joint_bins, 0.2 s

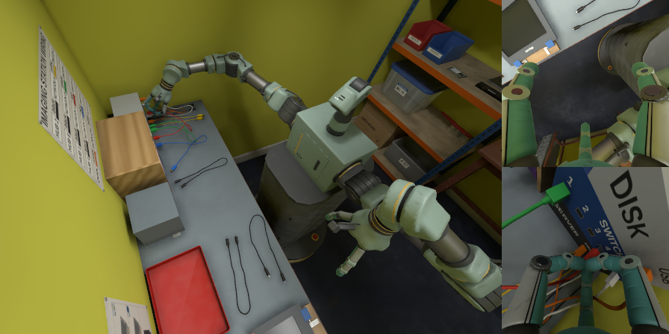R joints 118 76 -122 71 -93 60 -140, 561 -629 889, 60 0 -80, 34 -91 25, 0, tips 0 -8 133, 6 3 130, -7 7 134. L joints 154 63 -103 114 -114 160 -101, 270 333 1126, 0 0 -100, 0 -100 0, 142, tips 0 82 147, 71 -41 147, -71 -41 147. Torso joints 222. Base. Camera 629 329 1714, -34 -45 -82, -86 49 9

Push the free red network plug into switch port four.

128 128 128 128 128 128 128 0 128 128 128 128 128 128 128 128 128 128 128 128 128 128 128 128 255 128 128 128 128 128 128 128 128 128 128 128 128 128
